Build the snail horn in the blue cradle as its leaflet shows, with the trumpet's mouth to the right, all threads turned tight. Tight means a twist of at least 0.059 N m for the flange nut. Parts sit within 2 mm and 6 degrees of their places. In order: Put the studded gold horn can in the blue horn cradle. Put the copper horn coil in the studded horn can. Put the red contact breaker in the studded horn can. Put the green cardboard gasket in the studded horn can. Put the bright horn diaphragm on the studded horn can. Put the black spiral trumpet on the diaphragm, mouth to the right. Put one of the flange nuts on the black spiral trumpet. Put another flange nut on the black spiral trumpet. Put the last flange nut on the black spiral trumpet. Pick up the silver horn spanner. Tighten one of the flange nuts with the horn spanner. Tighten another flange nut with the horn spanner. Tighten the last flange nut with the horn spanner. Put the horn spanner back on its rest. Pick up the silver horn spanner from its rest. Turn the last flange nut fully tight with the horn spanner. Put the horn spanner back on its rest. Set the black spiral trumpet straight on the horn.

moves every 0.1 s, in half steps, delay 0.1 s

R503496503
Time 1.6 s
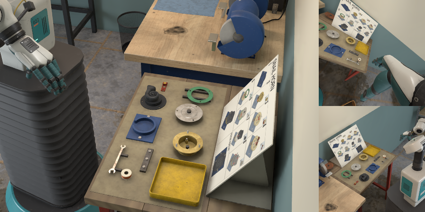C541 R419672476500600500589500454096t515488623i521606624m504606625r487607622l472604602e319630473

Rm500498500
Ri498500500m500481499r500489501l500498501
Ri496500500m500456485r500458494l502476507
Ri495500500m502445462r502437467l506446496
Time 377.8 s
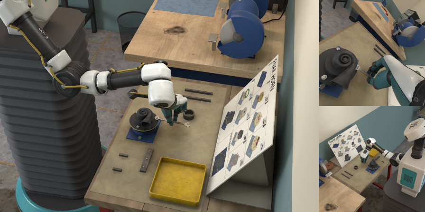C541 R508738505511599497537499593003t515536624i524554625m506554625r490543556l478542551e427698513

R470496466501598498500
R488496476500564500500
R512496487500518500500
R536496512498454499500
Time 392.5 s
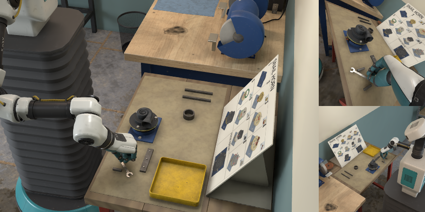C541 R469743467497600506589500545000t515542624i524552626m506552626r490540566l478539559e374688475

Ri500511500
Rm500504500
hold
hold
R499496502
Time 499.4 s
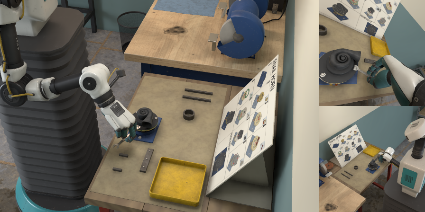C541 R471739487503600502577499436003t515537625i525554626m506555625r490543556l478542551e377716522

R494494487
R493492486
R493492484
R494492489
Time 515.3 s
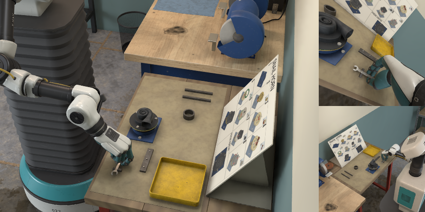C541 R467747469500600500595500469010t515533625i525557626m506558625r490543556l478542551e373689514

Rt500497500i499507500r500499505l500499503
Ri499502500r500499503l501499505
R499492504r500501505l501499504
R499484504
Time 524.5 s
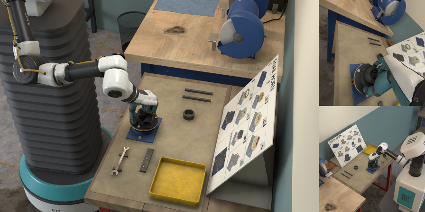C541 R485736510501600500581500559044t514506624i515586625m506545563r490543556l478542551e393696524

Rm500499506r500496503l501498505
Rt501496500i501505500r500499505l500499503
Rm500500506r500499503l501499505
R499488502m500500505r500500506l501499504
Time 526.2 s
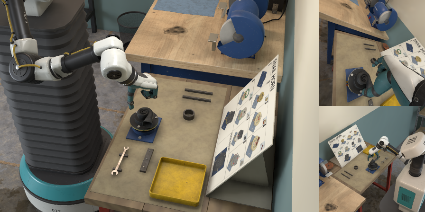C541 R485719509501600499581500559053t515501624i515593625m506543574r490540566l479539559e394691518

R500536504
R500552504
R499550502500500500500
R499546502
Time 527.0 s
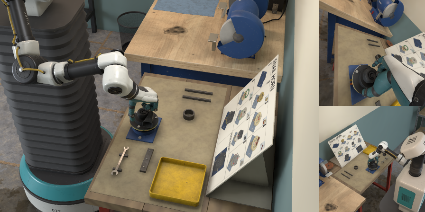C541 R485734510500600500581500559053t515501624i515593625m506543574r490540566l479539559e394695523

hold
R499498502
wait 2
Rt500505500i500494500
hold
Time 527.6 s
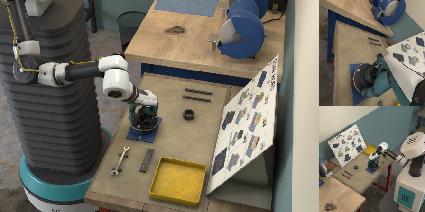C541 R485736509501600500581500559052t515501624i515593625m506543574r490540566l479539559e394696524

Rt500505500i500494500
Rt500505500i500494500
Rt500505500i500494500
Rt500504500i500495500
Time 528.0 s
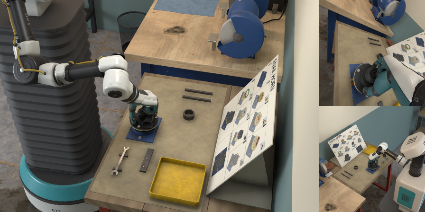C541 R485736510501600500581500559041t515507624i515584625m506543574r490540566l479539559e394696524

Rt500502500i500497500
Rt500506500i500493500m500500499r500500499l500500499
Rt500511500i500489500m500500497r500500497l501500497
Rt501512500i501488500
Rt501512499i501488499m500500497r500500497
Rm500500497r500500497l500500498
Rm500500497l500500498
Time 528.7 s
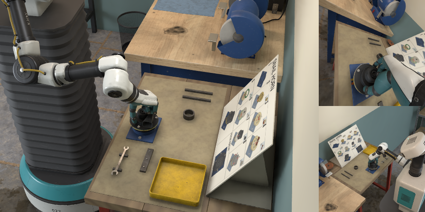C541 R485736510501600500581500559039t515509624i515583626m506543570r490540562l479539556e394696524

Rm500500497r500500497l500501498
hold
Rm500500497r500501497l500501498
hold
Rm500500497l500501498
R498496499500498500500m500501498r499501499
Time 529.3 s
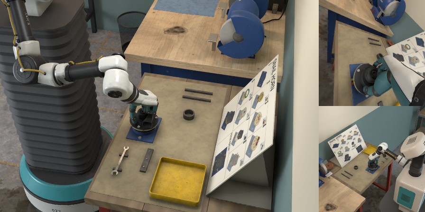C541 R485736510501600500581500559039t515508624i515583625m506543565r490541558l479541553e394696524

hold
hold
R498496499498498499500t500512500m500501499r500501499
hold
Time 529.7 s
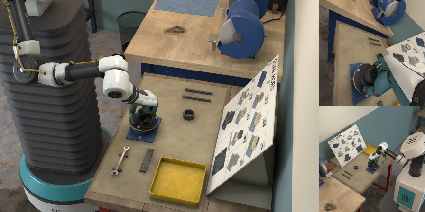C541 R485736509501600500580500559040t515509624i515583625m506544563r490542557l478541552e394696524

hold
R499496502
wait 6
R500496504
hold
hold
hold
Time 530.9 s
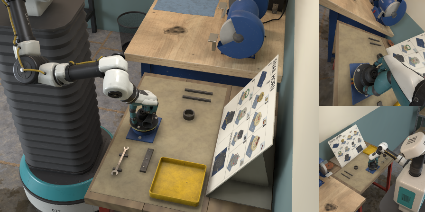C541 R485736509501600499580500560040t515509625i515583625m506545563r490542556l478541551e394696524

hold
hold
hold
R500496504
hold
hold
R499496504
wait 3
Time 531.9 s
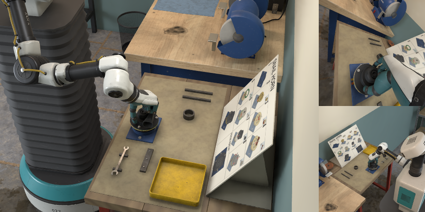C541 R485736509501600499580500560040t515509625i515583625m506545563r490542556l478541551e394696524

hold
hold
hold
R497496503
hold
R497498503
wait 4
R497498501
hold
hold
hold
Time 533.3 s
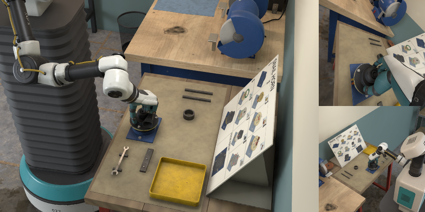C541 R485736510501600499580500560040t515509625i515583625m506545563r490542556l478541551e394696524

R498498499
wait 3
Rt500508500i500491500
Rt500503500i500497500
Rt500499500i500501500
Rt500497500i500503500
Rt500495500i500504500
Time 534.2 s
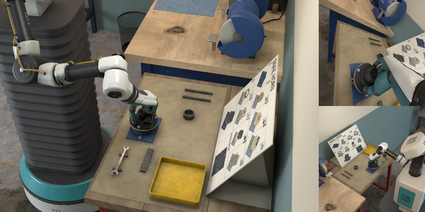C541 R484736509501600499580500560042t515508625i515585625m506545563r490542556l478541551e394696524

R499496502t500491500i500509500m500499505r500500503l500499502
Rt500494500i500507500m500498507r500499504l501498506
Ri500504500m500499508r500498507
R499492502m500500506l500499502
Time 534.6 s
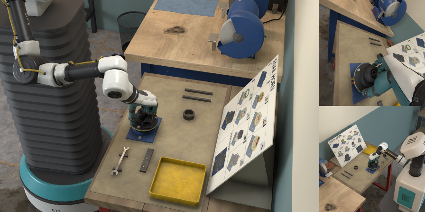C541 R484736509501600499580500560053t515500625i515593625m506543568r490541560l479540555e394696524

R499474502m500500504r500499505l500500502
R499454502m500500503r500500502
R499440502r500500502
R499436502l500500502
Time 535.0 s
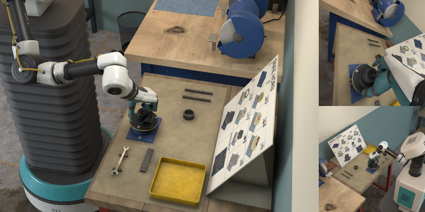C541 R484730509501600499580500560053t515500625i515594625m506543574r490540565l478539558e393694521

R499436502
R499436502
R501438503
R499440502
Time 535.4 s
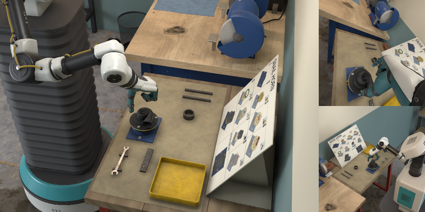C541 R485720509501600499580500560053t515500625i515594625m506543574r490540566l478539560e394691518

R499460504
hold
hold
hold
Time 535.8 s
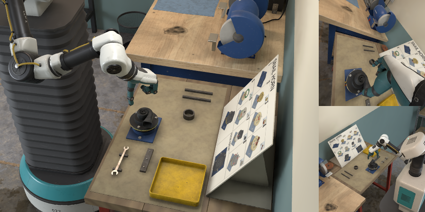C541 R485714509501600499580500560053t515500625i515594625m506543574r490540566l478539560e394688516

hold
hold
R501496503
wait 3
R488474508t500493500i500506500
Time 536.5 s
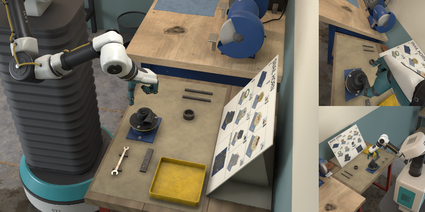C541 R485714509501600499580500560053t515500625i515594625m506543574r490540566l478539560e395689516

R474452516t500488498i500512498
R467434519500500500500
R464434520
R466434521
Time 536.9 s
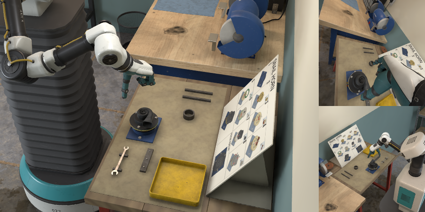C541 R481706511501600499580500560070t514489623i515605624m506543574r490540566l478539560e390685512

R468440520
R480460513
R491480507
hold
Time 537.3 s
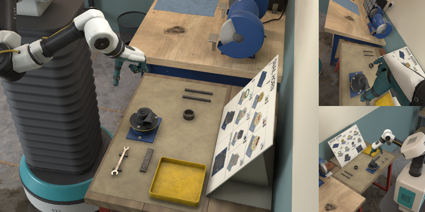C541 R475696514501600499580500560071t515488623i515605624m506543574r490540566l478539560e383675504

hold
hold
hold
hold
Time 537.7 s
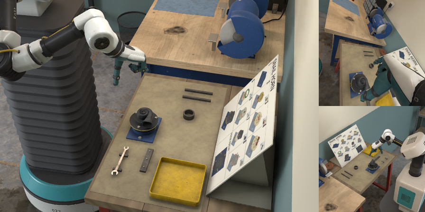C541 R476696514501600499580500560071t515488623i515605624m506543574r490540566l478539560e383675504

hold
hold
hold
hold
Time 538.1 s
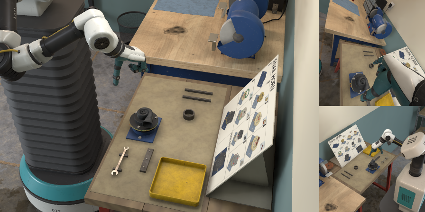C541 R475696514501600499580500560071t515488623i515605624m506543574r490540566l478539560e383675504

hold
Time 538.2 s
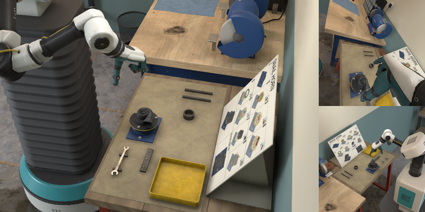C541 R475696514501600499580500560071t515488623i515605624m506543574r490540566l478539560e383675504

hold
hold
hold
hold
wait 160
done
